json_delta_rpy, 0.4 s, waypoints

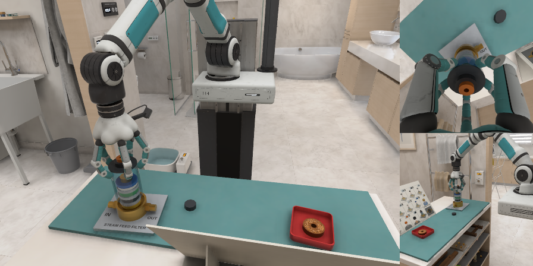R 635 -179 179, 0 0 -100, 100 10 0, 67, tips 0 -41 147, 39 -12 146, 24 34 146, -25 34 146, -39 -13 146. Base. Camera 1131 152 553, -86 -21 -46, -22 98 -4

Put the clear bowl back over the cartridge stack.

{"arm": {"position": {"x": -0.7, "y": -0.1, "z": -23.9}, "rotation": {"roll": 0.0, "pitch": 0.1, "yaw": -7.8}, "grip": 0.33, "thumb": {"thumb_x": 0.0, "thumb_y": 18.2, "thumb_z": -6.5}, "index": {"index_x": -22.4, "index_y": 6.4, "index_z": -8.5}, "middle": {"middle_x": -14.6, "middle_y": -19.4, "middle_z": -8.5}, "ring": {"ring_x": 14.3, "ring_y": -20.2, "ring_z": -8.7}, "little": {"little_x": 23.0, "little_y": 6.8, "little_z": -8.6}}}
